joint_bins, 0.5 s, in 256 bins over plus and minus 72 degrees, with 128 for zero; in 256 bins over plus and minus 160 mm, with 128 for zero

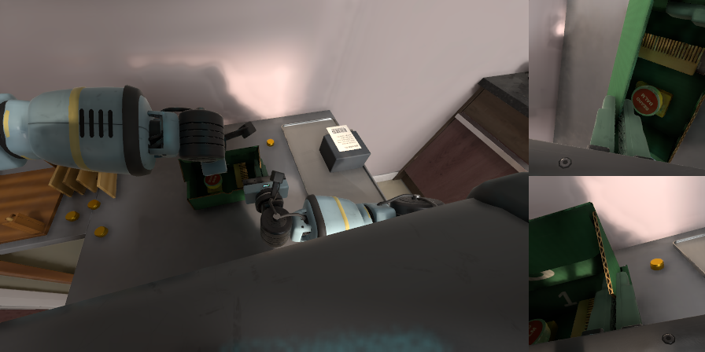R joints 57 28 -81 114 -42 -84 89, 506 -90 897, 99 -5 -14, -5 -100 -3, 2. L joints 117 16 -107 108 56 -77 9, 517 21 960, 56 0 -83, -83 1 -56, 6. Torso joints 451. Base. Head -14 56. Camera 156 -18 1354, 55 -14 -82, -25 -97 0

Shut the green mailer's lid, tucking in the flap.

127 128 128 129 127 127 128 49 127 128 130 124 136 129 123 28 128 128 128 128 128 128
